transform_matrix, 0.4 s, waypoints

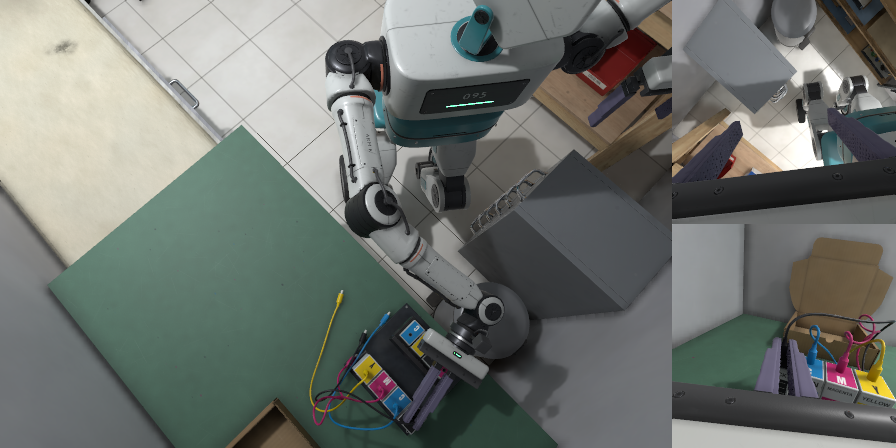R 747 -203 110, 74 -65 -14, -66 -75 0, 10. L 226 297 246, 0 0 -100, 0 -100 0, 128. Base. Camera 582 -334 1038, -25 3 -97, 12 99 0
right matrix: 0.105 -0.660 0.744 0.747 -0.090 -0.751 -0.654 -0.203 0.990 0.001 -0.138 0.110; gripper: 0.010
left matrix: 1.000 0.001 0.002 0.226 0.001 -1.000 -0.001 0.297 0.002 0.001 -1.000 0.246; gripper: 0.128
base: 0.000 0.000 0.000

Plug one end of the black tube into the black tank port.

right matrix: 0.105 -0.657 0.747 0.745 -0.094 -0.754 -0.650 -0.200 0.990 -0.002 -0.140 0.109; gripper: 0.020
left matrix: 1.000 0.001 0.001 0.226 0.001 -1.000 -0.001 0.297 0.001 0.001 -1.000 0.245
